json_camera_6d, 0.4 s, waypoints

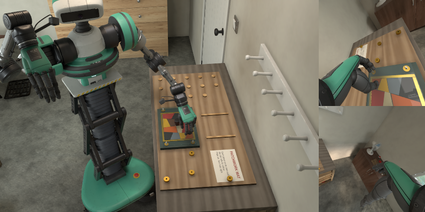R -351 -62 1041, 3 75 66, 54 54 -64, 96, tips 15 -12 123, 21 106 124, 4 106 125, -13 107 122, -28 104 102. L 133 123 1691, 3 74 67, -47 -58 66, 34, tips 15 -22 124, 24 -71 126, 6 -72 125, -10 -40 66, -21 -39 60. Base. Camera 1319, -4 -75 -66
{"right": {"position": [-0.351, -0.062, 1.041], "rotation": [0.840, -0.378, 0.389, 0.542, 0.542, -0.642], "gripper": 0.096, "thumb": [0.015, -0.012, 0.123], "index": [0.021, 0.106, 0.124], "middle": [0.004, 0.106, 0.125], "ring": [-0.013, 0.107, 0.122], "little": [-0.028, 0.104, 0.102]}, "left": {"position": [0.133, 0.123, 1.691], "rotation": [-0.883, 0.332, -0.332, -0.469, -0.582, 0.664], "gripper": 0.034, "thumb": [0.015, -0.022, 0.124], "index": [0.024, -0.071, 0.126], "middle": [0.006, -0.072, 0.125], "ring": [-0.010, -0.040, 0.066], "little": [-0.021, -0.039, 0.060]}, "base": [0.000, 0.000, 0.000]}

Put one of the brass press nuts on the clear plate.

{"right": {"position": [-0.351, -0.062, 1.041], "rotation": [0.840, -0.379, 0.389, 0.542, 0.542, -0.642], "gripper": 0.096, "thumb": [0.015, -0.012, 0.123], "index": [0.021, 0.106, 0.124], "middle": [0.004, 0.106, 0.125], "ring": [-0.013, 0.107, 0.122], "little": [-0.028, 0.104, 0.102]}, "left": {"position": [0.161, 0.190, 1.637], "rotation": [-0.543, 0.577, -0.610, -0.839, -0.337, 0.428], "gripper": 0.034, "thumb": [0.015, -0.023, 0.124], "index": [0.023, -0.071, 0.126], "middle": [0.006, -0.072, 0.125], "ring": [-0.010, -0.040, 0.066], "little": [-0.021, -0.039, 0.060]}, "base": [0.000, 0.000, 0.000]}
